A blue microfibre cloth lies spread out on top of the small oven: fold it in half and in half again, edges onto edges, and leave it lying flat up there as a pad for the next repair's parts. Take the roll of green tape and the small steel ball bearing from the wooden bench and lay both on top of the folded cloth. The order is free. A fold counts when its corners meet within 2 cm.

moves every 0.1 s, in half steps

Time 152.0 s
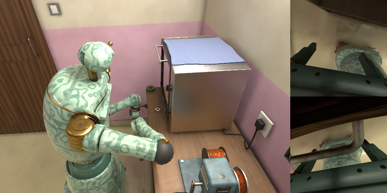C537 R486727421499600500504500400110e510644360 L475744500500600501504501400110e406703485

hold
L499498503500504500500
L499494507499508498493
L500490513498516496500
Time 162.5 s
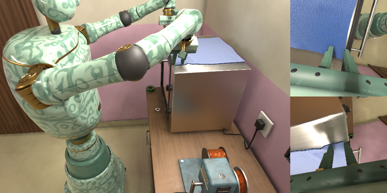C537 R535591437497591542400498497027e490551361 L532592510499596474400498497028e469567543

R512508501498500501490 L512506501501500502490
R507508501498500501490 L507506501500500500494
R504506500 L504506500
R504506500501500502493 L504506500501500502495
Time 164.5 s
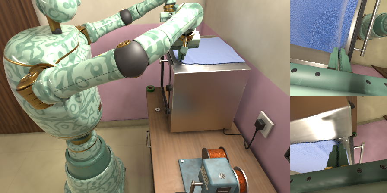C537 R537585437504590543400506498003e488548360 L534586510506597475400506497006e468564543

R468432497501500478500 L469430499501500478500
R463428497501500478500 L466428498501500478500
R461424496500500476500 L463424497501500478500
R460424499500498476500 L463424497501500478495
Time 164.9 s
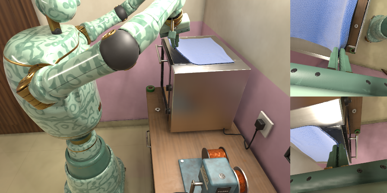C537 R530569436520588543403523498003e483538354 L527570510523594475403523497006e461560549

R464432499501498479500 L466432498499502478500
R471442498501500482500 L471444500501502482500
R479460499499500487500 L480460500501500488500
R487476500498500492500 L488474499499500494500
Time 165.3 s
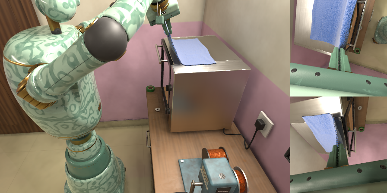C537 R523557436531585543407536498003e477532351 L521558509535590476407536497004e456556552

R494488501 L496488500498500496500
L498496501
hold
hold
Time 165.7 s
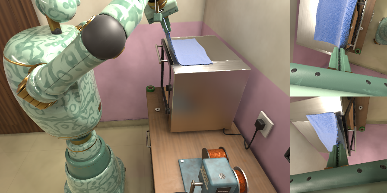C537 R522555436533584543407537497003e477531351 L520556509537590475407537497004e455556552

hold
hold
hold
hold
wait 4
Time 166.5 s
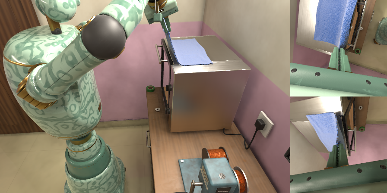C537 R522555436533584543407537497003e477531351 L520556509537590475407537497004e455556552

R508502498 L506502499
R520506500 L518504501502500499500
R538512500502500499500 L536510501
R554520502 L553518500
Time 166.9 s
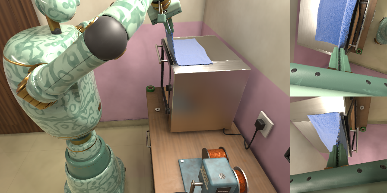C537 R527557436532584543407537497003e478532352 L524557510537590476407537498004e458556551

R566528500 L564528501
R572534502500500500500 L570534503
R570540503 L570540503500498500500
R565546503500500500500 L567544502
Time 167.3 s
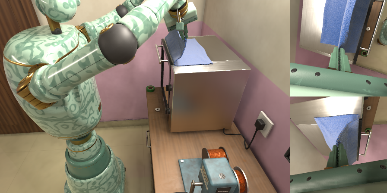C537 R542564437532584543407536497003e483538358 L539565510535590475407536497004e466560544

R560550501501500502500 L560548501500500500500
R554550502 L553550500501500502500
R545550501 L545550501
R538548502500500500500 L538548502
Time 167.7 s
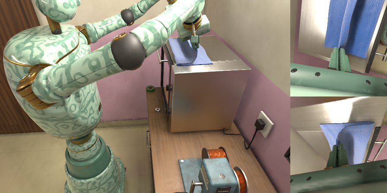C537 R554575437530585543406535497003e488545364 L551576510534591476406534497004e473565538

R529540502 L529540502
R521532501 L523532502
R513522500 L514522502500500500500
R506512499 L506514499
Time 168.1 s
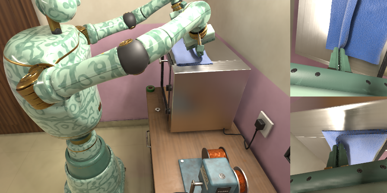C537 R559583437530585543406535497003e490550367 L556584511534591476406534497004e475568535

R502504499 L502504499
hold
hold
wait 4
R497496499 L497498499
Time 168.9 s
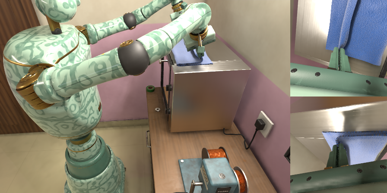C537 R560584437530585543406535497003e490551367 L557584511534591476406534497004e476569535

hold
hold
hold
R502504499 L502502499
R504506500 L504504500
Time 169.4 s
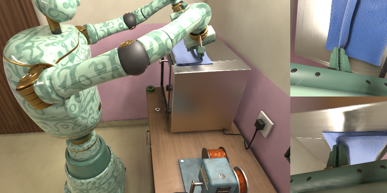C537 R560584437530585543406535497003e490551367 L557585510534591476406534497004e476569535

R504508500 L504506500
R504508500501500502540 L504506500500500500540
R502504499501500502540 L502504499
R500500500500500500538
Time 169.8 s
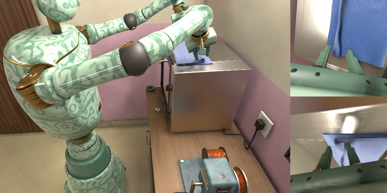C537 R561585437529585544406534497043e490552368 L558586510534591475406534497044e476569534

hold
hold
hold
R497490499 L498492501
R497480499500500500514 L498482501500500500514
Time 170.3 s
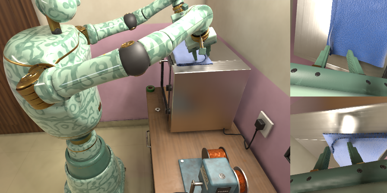C537 R561585437530585543406534497044e490551368 L558585511534591476406534497044e476569534

R493468499499498498500 L498468496500498500500
R489462494497496497500 L497460488497494499515
R478466486491490495500 L496464478496488500500
R467474482485484492500 L497472466493482499500
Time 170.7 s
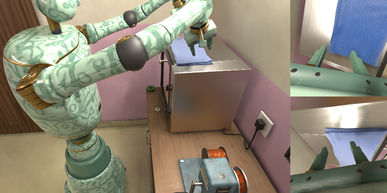C537 R558578436530586542407536492058e489547368 L558578508535590476406534492060e477565532

R458486476482478489500 L496486453491474500500
R453494469479474488503 L495494447488468499500
R450500468476474487500 L495500443488468499500
R448500469476474487500 L497500442487468500500
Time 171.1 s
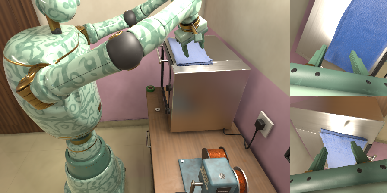C537 R549576430531589534414542470061e485542359 L557577497541588477411533469060e477565532

R448500469477472489500 L497500442487468500500
R450500468477472489500 L495502443487468500500
R450500468476474487500 L495500441487468500500
R451498470476474487500 L495500441488468499500
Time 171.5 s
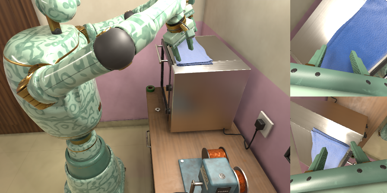C537 R538576424535590525427543446061e481537350 L557577484546586479422529445060e478565530

R451498470477474489500 L495500443488468499500e510500480
R451500470475474489500 L496500444487468500500e511498477
R451500470474474488500 L496500444487468500500e511492475
R451498470476474487500 L495500443488466499500e512488470
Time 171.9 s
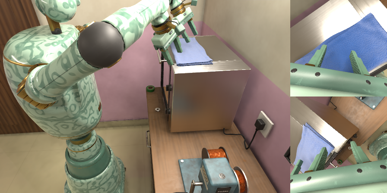C537 R527576417539591516444537426061e475532344 L556578472551584484438524425060e481564525

R451498470477474489500 L494500443488466499500
R450500468477474489500 L495502443487468501500
R452498472477472489500 L495500443487468500500
R452498472477474489500 L494502443488468499500
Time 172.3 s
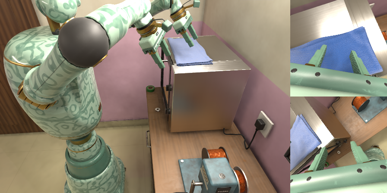C537 R517576411546589510464528411061e469528338 L555578460555583490459516410060e483561517

R451496470476474487500 L494498445488468499500
R451498470476474487500 L494500445487466500500
R452498472477474489500 L494502443487466500500
R452498474477474489500 L494500445488468499500
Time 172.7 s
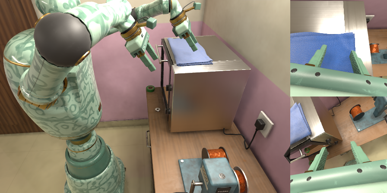C537 R506576405553585504485514402061e462525333 L554578447557582496483507402060e485557506

R457498474480476490500 L494500450490472498500
R461498478481480491500e471484485 L496500458490476498500
R474498486486488493500e479484492 L497500470493482499500
R483500492492492497500 L496500482496490500500
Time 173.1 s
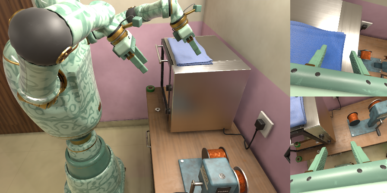C537 R498576400559581502501501400061e456522329 L554579438558582502502501400060e486553497

hold
hold
L500498500500500500500
R498498501
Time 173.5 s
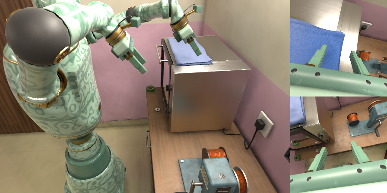C537 R497576400559581501503500400061e455522329 L554579437557582502504500400060e486553495

hold
L498500501500500500494
L498506501502500499500
L499516498504500500474
L499528498506500499500
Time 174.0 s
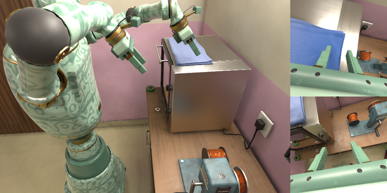C537 R497576400559581501503500400061e455522329 L553580437557582503504501400034e486554495

L499538498506500499500
L499538498504500500500
L500532500
L498526501
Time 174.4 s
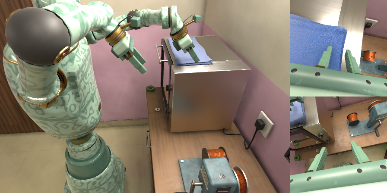C537 R497576400559581502503500400061e455522329 L554588437558581506504505400034e487558495

L498518501
L498510501
L498506501
L500506500
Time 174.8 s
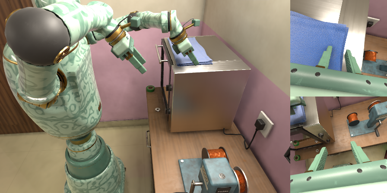C537 R497576400559581502503500400061e455522329 L553591437558581506504505400034e487559496

hold
hold
L500506500
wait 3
L499504503501500502490
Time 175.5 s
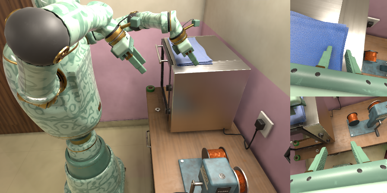C537 R497576400559581502503500400061e455522329 L553591437558581506504505400034e487559496

L500506504501500502490
L501506506498500501490
L500506509498500501490
L501506511499500503490
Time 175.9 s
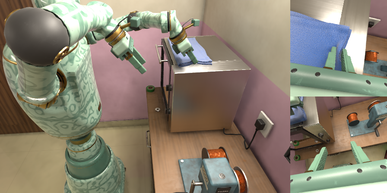C537 R497576400559581502503500400061e455522329 L553591438558581506504505400015e487559497

L500506509
L500506509500500500494
L500506509500500500494
L500506509
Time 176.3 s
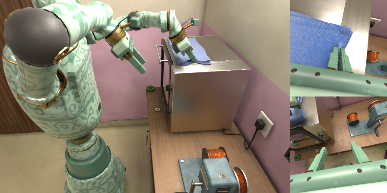C537 R497576400559581502503500400061e455522329 L553591439558581506503505400007e487559499

L501506506
hold
hold
hold
L501498502496500502500
